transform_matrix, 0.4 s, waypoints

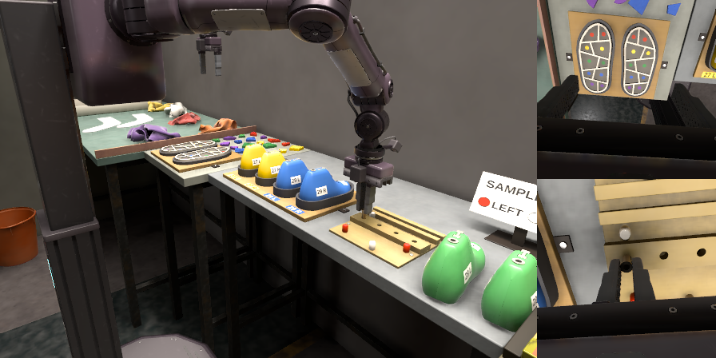R 490 -404 49, 0 0 -100, 0 -100 0, 13. L 482 357 328, 0 0 -100, 0 -100 0, 110. Base. Camera -178 -926 430, 55 76 -35, 81 -59 0
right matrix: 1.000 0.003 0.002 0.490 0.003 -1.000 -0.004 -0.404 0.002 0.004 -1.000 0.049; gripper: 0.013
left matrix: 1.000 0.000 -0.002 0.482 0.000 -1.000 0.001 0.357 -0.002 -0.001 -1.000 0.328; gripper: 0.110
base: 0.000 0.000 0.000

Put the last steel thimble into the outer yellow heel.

right matrix: 1.000 0.003 0.002 0.483 0.003 -1.000 -0.004 -0.310 0.002 0.004 -1.000 0.168; gripper: 0.000
left matrix: 1.000 0.000 -0.001 0.482 0.000 -1.000 0.000 0.358 -0.001 0.000 -1.000 0.328
